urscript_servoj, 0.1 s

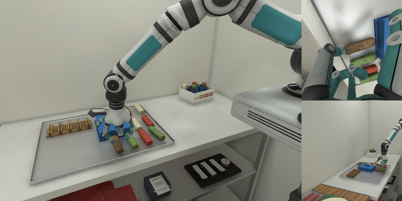R joints -58 55 79 -8 43 136, 416 539 938, 10 -1 -99, 31 -95 4, 103, tips 0 -30 147, 111 -36 130, 69 95 129, -18 25 146, 20 6 93. Torso joints 809. Base. Camera -224 679 1375, 84 -38 -39, -41 -91 0
servoj([-1.0204, 0.9674, 1.3751, -0.1323, 0.7519, 2.3697])
rq_move(89)
set_thumb([0.000, -0.030, 0.147])
set_index([0.111, -0.036, 0.130])
set_middle([0.069, 0.095, 0.129])
set_ring([-0.018, 0.025, 0.146])
set_little([0.020, 0.006, 0.093])
set_torso([0.809])
set_base([0.000, 0.000, 0.0000])

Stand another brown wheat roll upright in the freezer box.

servoj([-1.0267, 0.9933, 1.3594, -0.1308, 0.7371, 2.3740])
set_index([0.111, -0.037, 0.129])
set_ring([-0.018, 0.025, 0.147])
